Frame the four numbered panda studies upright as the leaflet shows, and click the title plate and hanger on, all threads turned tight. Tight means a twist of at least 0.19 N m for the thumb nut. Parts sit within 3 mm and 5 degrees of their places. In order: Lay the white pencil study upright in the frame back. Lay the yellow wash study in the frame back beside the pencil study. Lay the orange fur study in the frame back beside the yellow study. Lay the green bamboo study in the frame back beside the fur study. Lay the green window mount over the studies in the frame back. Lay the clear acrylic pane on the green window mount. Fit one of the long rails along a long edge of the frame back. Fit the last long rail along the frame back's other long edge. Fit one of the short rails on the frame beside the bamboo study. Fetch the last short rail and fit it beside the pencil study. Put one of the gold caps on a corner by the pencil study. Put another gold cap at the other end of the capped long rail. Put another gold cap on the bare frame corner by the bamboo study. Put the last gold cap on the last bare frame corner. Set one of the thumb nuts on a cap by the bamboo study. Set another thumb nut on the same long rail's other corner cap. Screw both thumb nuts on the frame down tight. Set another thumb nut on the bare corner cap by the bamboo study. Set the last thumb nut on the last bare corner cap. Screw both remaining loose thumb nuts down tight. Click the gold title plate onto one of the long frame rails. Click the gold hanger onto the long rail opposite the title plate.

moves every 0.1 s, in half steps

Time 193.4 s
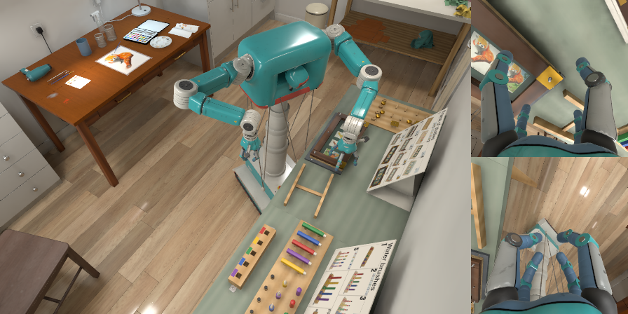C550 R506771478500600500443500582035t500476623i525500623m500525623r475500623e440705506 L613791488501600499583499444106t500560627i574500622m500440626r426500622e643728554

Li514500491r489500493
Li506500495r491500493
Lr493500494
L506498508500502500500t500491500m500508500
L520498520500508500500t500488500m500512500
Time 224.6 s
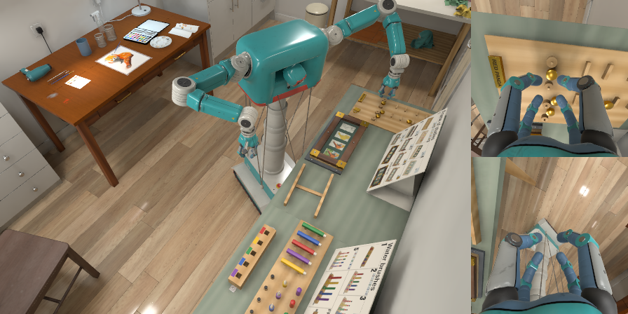C550 R504771483500600500443500582035t500476623i525500623m500525623r475500623e438705511 L698792600500600500596500528036t500525623i524500623m500475623r476500623e685701661

L502520500
L504532500
L504540500
L502538500
L502530502e506510490
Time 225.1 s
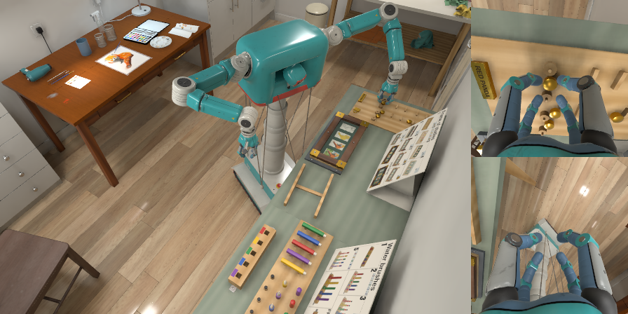C550 R504771483500600500443500582035t500476623i525500623m500525623r475500623e438705511 L699802600500600500596500528036t500525623i524500623m500475623r476500623e687707659

L500522502
L500516500
L498512500
L498506502
hold
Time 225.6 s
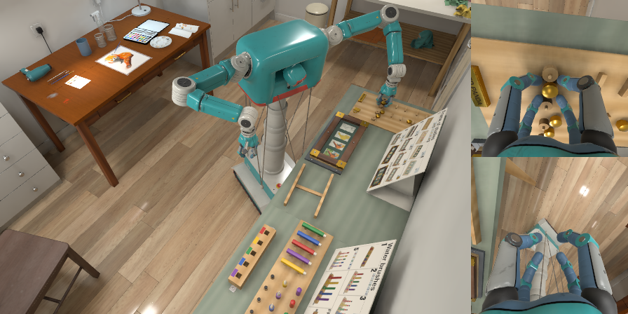C550 R504771483500600500443500582035t500476623i525500623m500525623r475500623e438705511 L699806600500600500596500528036t500525623i524500623m500475623r476500623e688709657

L500498502
Lt500496500i496500500m500505500r504500500
Lt500495500i495500500r505500500
Lt500495500i495500500m500506500r505500500
Lt500495500i495500500m500506500r505500500
Lt500495500i495500500m500506500r505500500
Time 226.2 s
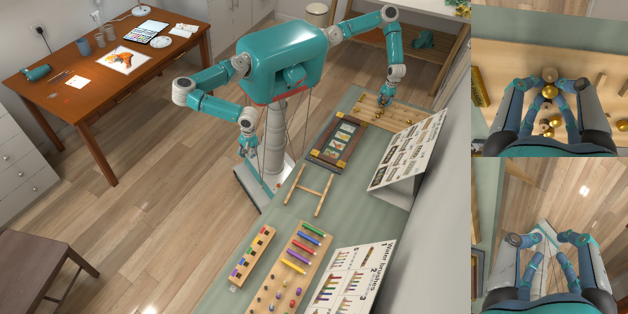C550 R504771483500600500443500582035t500476623i525500623m500525623r475500623e438705511 L699806600500600500596500528025t500519623i519500623m500481624r481500623e688709657

Lt500495500i495500500m500506500r505500500
Lt500498499i498500499m500503499r502500499
Lt500494497i492500496m500509495r508500496
Lt500490495i486500493m500515492r514500493
Lt500487494i483500491m500518490r518500491
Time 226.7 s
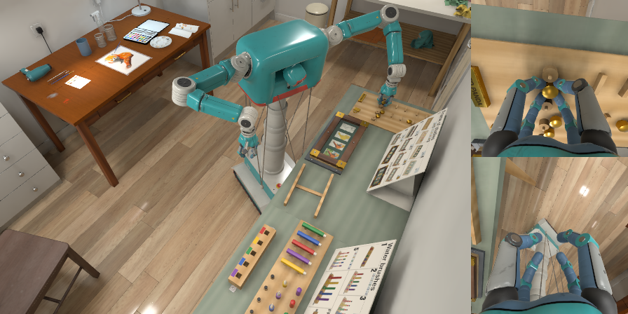C550 R504771483500600500443500582035t500476623i525500623m500525623r475500623e438705511 L699806600500600500596500528020t500517623i516500623m500484623r483500623e688709657

Li484500492m500517491r517500491
Lt500488494i485500492
hold
Lr516500492
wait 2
L500496500
L500494500
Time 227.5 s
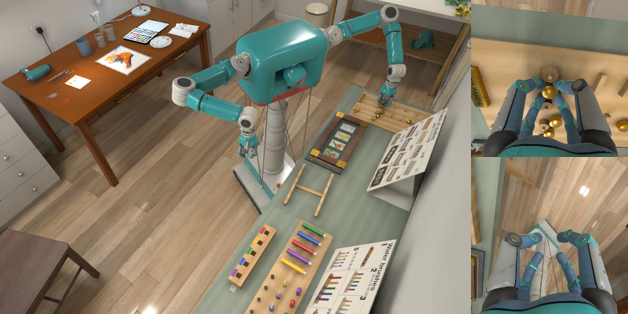C550 R504771483500600500443500582035t500476623i525500623m500525623r475500623e438705511 L699806600500600500596500528019t500517623i516500623m500484623r483500623e688709657

L500486500
L498478502
L498466502
L498454498
L492448494
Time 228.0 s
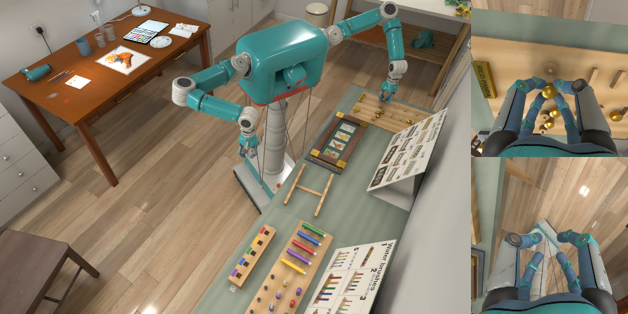C550 R504771483500600500443500582035t500476623i525500623m500525623r475500623e438705511 L699799600500600500596500528019t500517623i516500623m500484623r483500623e687705659

L482452486
L460468466498502500500
L438484449500504500500
L429494439500504500500
L423498433
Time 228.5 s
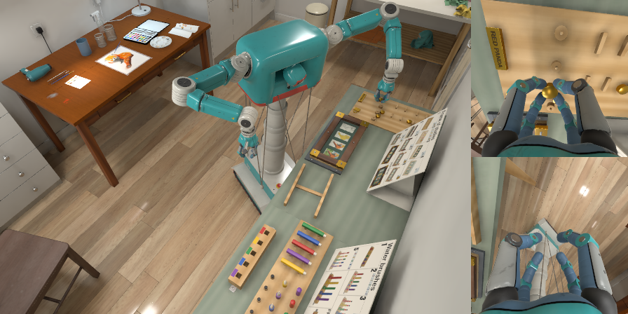C550 R504771483500600500443500582035t500476623i525500623m500525623r475500623e438705511 L686792589500600499597500526019t500517623i516500623m500484623r483500623e688706655

L421498433500504500500
L421498435
L421498435500504502500e515534424
L423498435
L423498433500504500500
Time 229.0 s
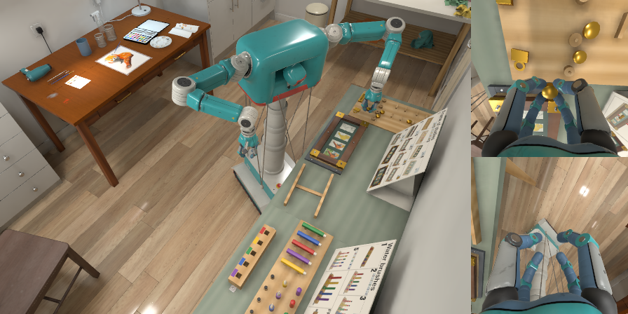C550 R504771483500600500443500582035t500476623i525500623m500525623r475500623e438705511 L665792571500600500597500523019t500517623i516500623m500484623r483500623e693717635

L421498433
L421496433500502500500
L421496435498504500500
L421498435498504500500
L421498435500504500500e465524402
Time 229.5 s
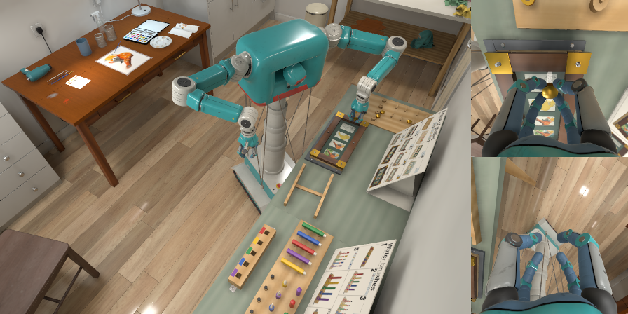C550 R504771483500600500443500582035t500476623i525500623m500525623r475500623e438705511 L643792552500600499598500520019t500517623i516500623m500484623r483500623e689728608

L423498433500504500500e457516402
L423496435
L423496435498504500500
L421498435
L421498435500504500500
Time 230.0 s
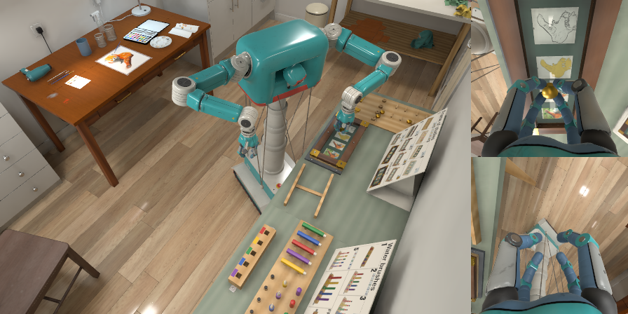C550 R504771483500600500443500582035t500476623i525500623m500525623r475500623e438705511 L621792534500600500599500516019t500517623i516500623m500484623r483500623e674732583

L421496433
L423496433498504500500
L423498435
L423498435498504500500
L421496433
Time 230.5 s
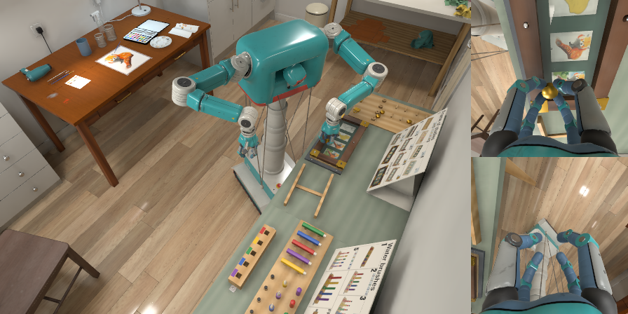C550 R504771483500600500443500582035t500476623i525500623m500525623r475500623e438705511 L601792518500600500599500514019t500517623i516500623m500484623r483500623e653734565

L425498437498502500500
L433500445498504500500
L454502462
L474504480
L490502492
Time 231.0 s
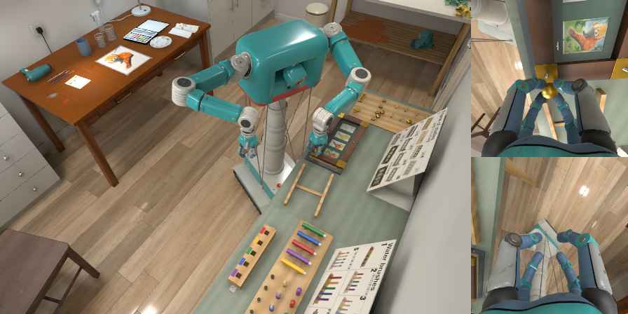C550 R504771483500600500443500582035t500476623i525500623m500525623r475500623e438705511 L584794503500600500599500511019t500517623i516500623m500484623r483500623e633733557

hold
hold
hold
L500498502
hold
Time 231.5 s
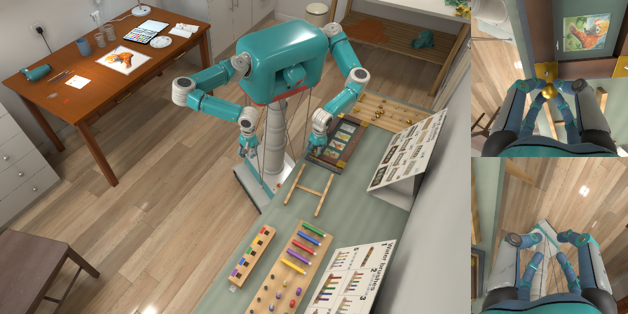C550 R504771483500600500443500582035t500476623i525500623m500525623r475500623e438705511 L584794503500600499599500511019t500517623i516500623m500484623r483500623e632733557

hold
hold
hold
L502498508
L504500514t500488493i485501492m499516491
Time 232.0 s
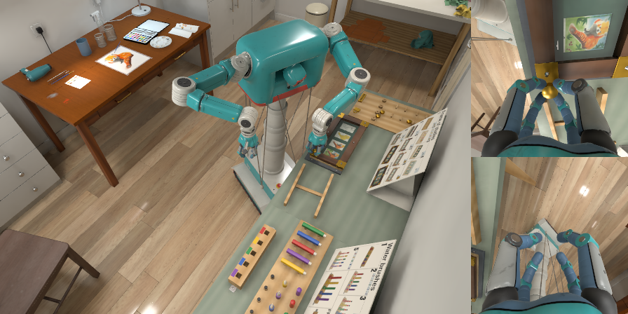C550 R504771483500600500443500582035t500476623i525500623m500525623r475500623e438705511 L584794503500600499599500511019t500517623i516500623m500484623r483500623e633733557

L506502518
L506504518
L504504514
L502502508
L500502502
